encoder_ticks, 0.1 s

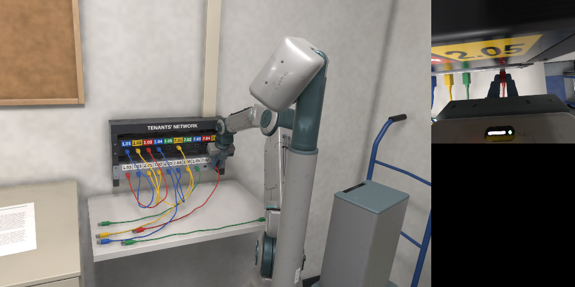R joints 45 31 30 86 -19 43 6, 648 -254 131, 40 -12 -91, -29 -96 -1, 13. Torso joints 373. Base. Camera -416 627 660, 74 -61 -30, -62 -78 5
2564,2402,2394,3022,1836,2538,2116,13,373,0,0,2048

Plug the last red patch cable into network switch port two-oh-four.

2555,2414,2389,3005,1828,2530,2120,0,373,0,0,2048
